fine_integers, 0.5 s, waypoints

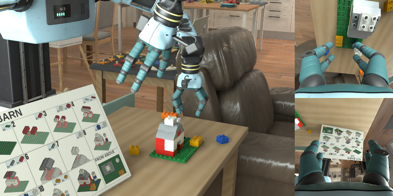R 531 -235 381, -39 -4 -92, 10 -99 0, 112, tips 19 -66 131, 19 66 131, -19 66 131, -19 -66 131. L 420 251 136, 2 1 -100, -98 -21 -2, 50, tips 19 33 131, 19 -33 131, -19 -33 131, -19 33 131. Base. Camera 1029 -1032 626, -50 81 -30, 85 52 1
53089,-23489,38069,30575,1618,-6260,11170,1858,-6586,13115,1857,6571,13121,-1857,6576,13119,-1857,-6575,13119,41950,25079,13646,-24268,19661,-186,4951,1871,3292,13101,1857,-3279,13090,-1857,-3251,13079,-1857,3266,13132,0,0,0

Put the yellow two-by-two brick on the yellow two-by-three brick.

53087,-23537,38058,30574,1621,-6248,11170,1857,-6583,13117,1857,6567,13123,-1857,6567,13123,-1857,-6567,13123,30528,14406,14389,-26558,16726,79,5026,1870,3312,13103,1857,-3341,13148,-1857,-3287,13082,-1857,3308,13098,-17,-9,0
